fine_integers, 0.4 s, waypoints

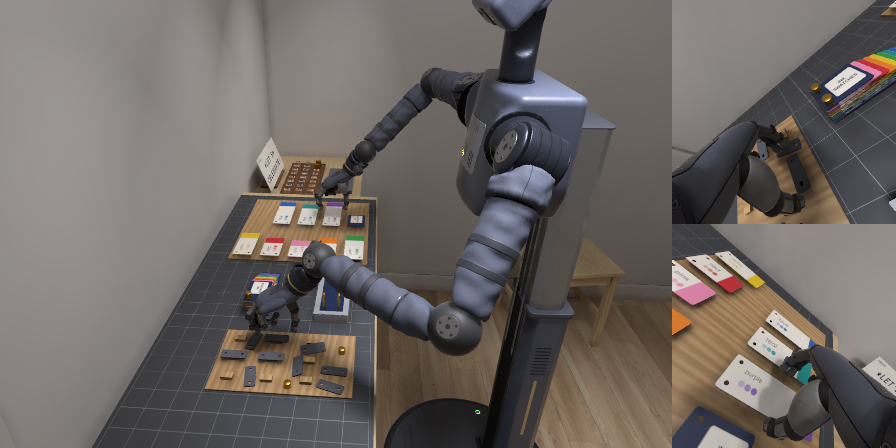R 449 -471 57, 0 0 -100, 100 -4 0, 67, tips 15 6 124, 24 88 125, 6 88 125, -10 40 66, -21 39 59. L 555 176 59, 0 0 -100, -100 4 0, 67, tips 15 -6 124, 24 -88 125, 6 -88 125, -10 -40 66, -21 -39 60. Base. Camera 390 1066 802, 3 -88 -47, -100 -3 0
44851,-47113,5687,22674,21707,-28,6694,1509,606,12436,2387,8792,12538,627,8806,12537,-973,4004,6575,-2092,3938,5946,55525,17622,5874,-21710,22677,45,6708,1505,-588,12440,2382,-8783,12533,616,-8810,12534,-950,-3991,6575,-2063,-3887,5957,0,0,0

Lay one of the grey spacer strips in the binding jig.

44965,-46946,2866,22736,21762,13,6715,1515,575,12435,2384,8810,12537,580,8822,12534,-971,4020,6565,-2065,3939,5927,55678,17670,3022,-21711,22677,45,6732,1520,-574,12439,2379,-8800,12532,636,-8858,12532,-956,-3981,6562,-2035,-3890,5972,2,0,-3
